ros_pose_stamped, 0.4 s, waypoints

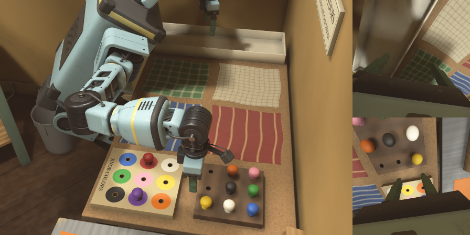R 253 -696 904, 1 2 -100, -30 -95 -2, 50. L 431 29 962, 0 0 -100, 0 -100 0, 110. Base. Camera 127 -1336 1730, 9 73 -67, 99 -13 -1
right_pose: {position: {x: 0.2527, y: -0.6956, z: 0.9044}, orientation: {x: -0.988, y: 0.151, z: -0.005, w: 0.011}}
right_gripper: {position: 0.0499}
left_pose: {position: {x: 0.4312, y: 0.0294, z: 0.9616}, orientation: {x: 1.000, y: 0.000, z: 0.000, w: 0.000}}
left_gripper: {position: 0.1100}
base: {forward: 0.0000, left: 0.0000, turn_left: 0.000}

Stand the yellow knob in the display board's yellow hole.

right_pose: {position: {x: 0.2817, y: -0.7321, z: 0.8703}, orientation: {x: -0.989, y: 0.151, z: -0.003, w: 0.006}}
left_pose: {position: {x: 0.4311, y: 0.0294, z: 0.9615}, orientation: {x: 1.000, y: 0.000, z: 0.000, w: 0.000}}
base: {forward: -0.0006, left: -0.0003, turn_left: -0.001}
